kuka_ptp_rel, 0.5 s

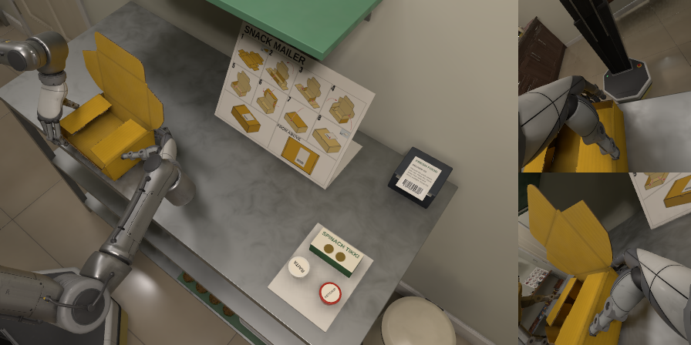R joints 18 28 -19 84 97 -50 18, 614 -122 921, -23 94 -24, 97 19 -17, 104, tips 8 -13 132, 25 110 135, 7 110 135, -11 108 132. L joints 50 33 -60 100 84 -92 -87, 524 91 922, 19 8 -98, 90 39 21, 98, tips 9 8 134, 25 -106 136, 6 -106 135, -11 -110 132. Torso joints 873. Base. Camera 278 -821 1872, 41 33 -85, 62 -78 0

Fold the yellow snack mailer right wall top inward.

R: PTP_REL {A1 -0.22, A2 0.01, A3 0.35, A4 -0.11, A5 0.92, A6 -0.87, A7 -1.44}
R: GRIP(74.6)
R: SET_thumb({thumb_x 2.2, thumb_y 27.3, thumb_z 0.9})
R: SET_index({index_x -1.4, index_y -16.8, index_z 0.8})
R: SET_middle({middle_x -0.1, middle_y -9.8, middle_z -0.1})
R: SET_ring({ring_x 0.0, ring_y -2.8, ring_z 0.0})
L: PTP_REL {A1 0.26, A2 -0.31, A3 -0.16, A4 -1.19, A5 -0.45, A6 0.19, A7 -0.85}
L: GRIP(62.8)
L: SET_thumb({thumb_x 1.4, thumb_y -27.1, thumb_z -1.6})
L: SET_index({index_x -1.3, index_y 15.3, index_z 1.1})
L: SET_middle({middle_x 0.0, middle_y 8.1, middle_z 0.0})
L: SET_ring({ring_x 0.0, ring_y 2.4, ring_z 0.9})
